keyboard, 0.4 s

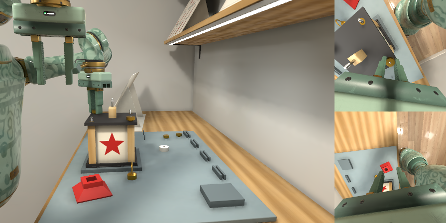R -201 31 478, 0 100 0, -96 0 -26, 35. L -228 153 836, 0 100 -1, -80 1 60, 22. Base. Camera 322, 0 18 98, 100 -2 0

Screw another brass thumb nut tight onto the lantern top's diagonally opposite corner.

L> e44 x22
